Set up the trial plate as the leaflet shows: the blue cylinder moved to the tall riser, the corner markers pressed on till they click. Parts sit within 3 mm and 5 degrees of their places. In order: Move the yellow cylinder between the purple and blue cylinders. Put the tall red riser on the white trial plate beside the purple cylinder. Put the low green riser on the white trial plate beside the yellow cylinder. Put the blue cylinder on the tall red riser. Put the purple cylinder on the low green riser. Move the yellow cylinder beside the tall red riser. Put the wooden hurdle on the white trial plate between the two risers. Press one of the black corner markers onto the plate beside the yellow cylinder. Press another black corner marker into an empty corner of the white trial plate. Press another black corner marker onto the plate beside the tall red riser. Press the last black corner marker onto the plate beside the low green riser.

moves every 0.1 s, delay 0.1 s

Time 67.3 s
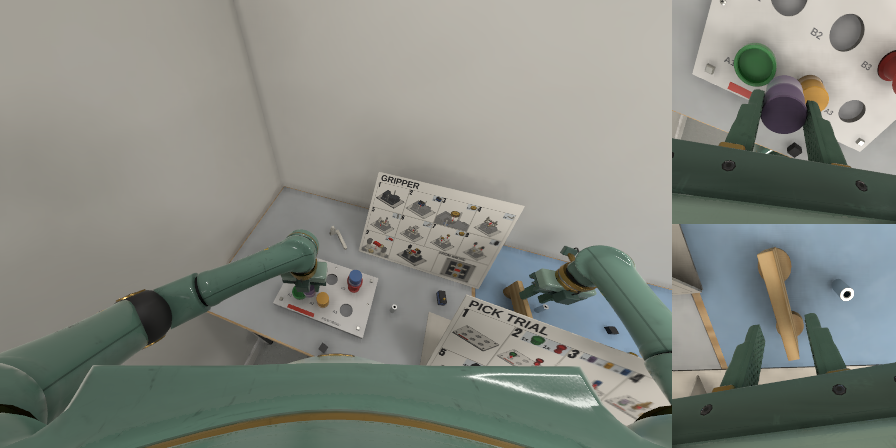C553 R645668306500600500598500479040e620593240 L480664313501600500600499493038e419604276 E500553

L482512506
L492507503
hold
hold
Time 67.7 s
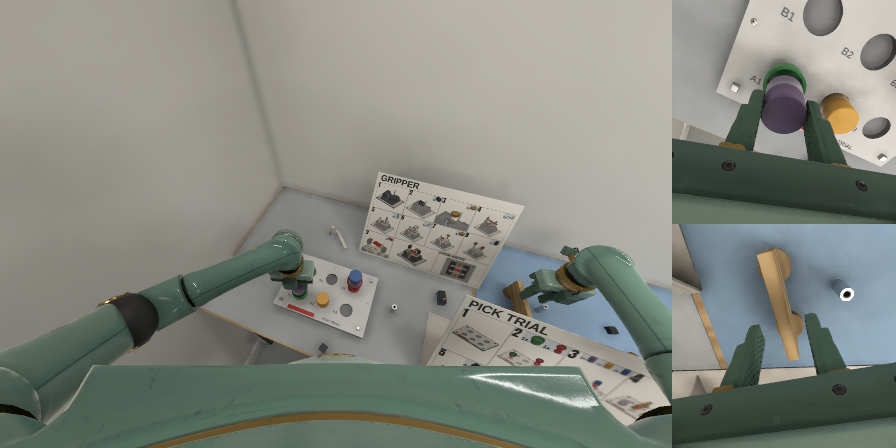C553 R645668306500600500598500479040e620593240 L473668315500600500600500493038e414603274 E500553

hold
L501504499500501499500
L501509499
L500510499
L500508499
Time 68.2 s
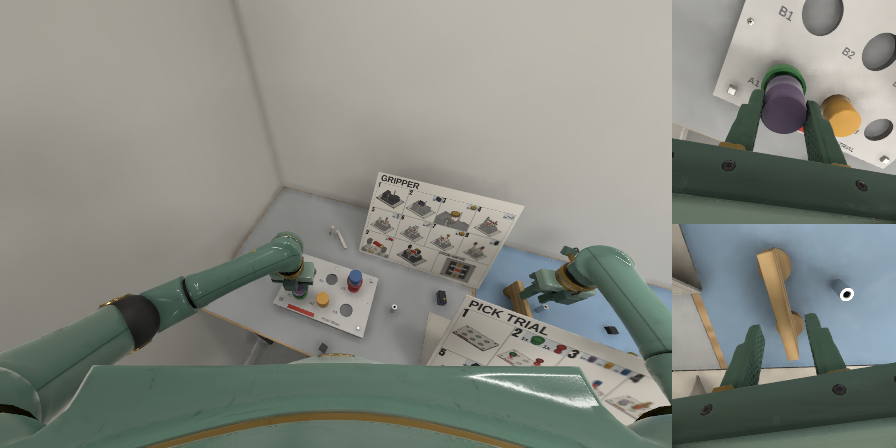C553 R645668306500600500598500479040e620593240 L473670315501600500600499493038e414603273 E500553

L500507499
L500506500
L500504500
hold
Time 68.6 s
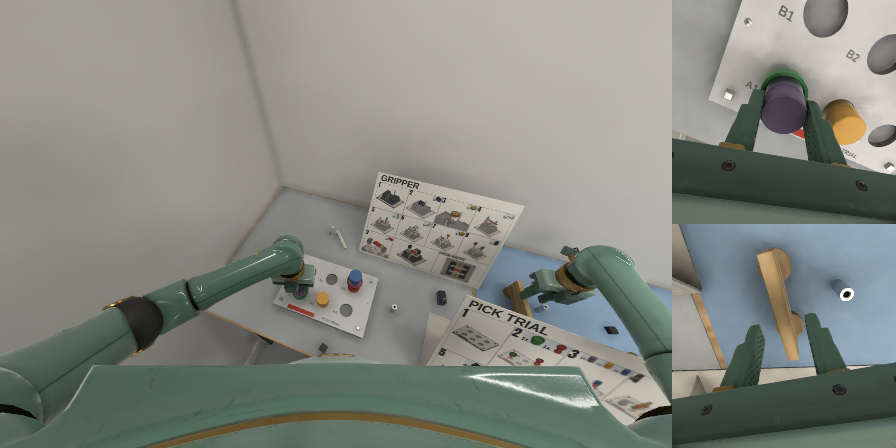C553 R645668306500600500598500479040e620593240 L473673315501600500600499493038e415604273 E500553

hold
L500500500500500500517
hold
hold
L500500499
